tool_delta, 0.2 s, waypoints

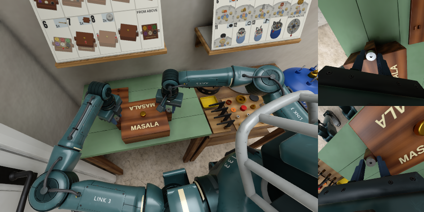R 29 588 360, 0 100 0, -97 0 24, 33. L -218 588 315, 0 100 0, 34 0 94, 33. Base. Camera 686, -3 84 54, 100 3 0

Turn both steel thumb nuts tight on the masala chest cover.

R500500500500500445500 L500500500500500445500 B500500500
